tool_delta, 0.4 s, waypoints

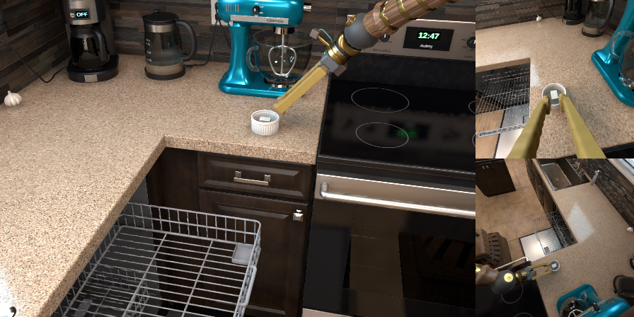R 141 655 1343, -62 77 18, 28 0 96, 24. Camera 1667, 0 54 84, 100 0 0

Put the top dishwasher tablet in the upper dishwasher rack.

R527499552504500495500
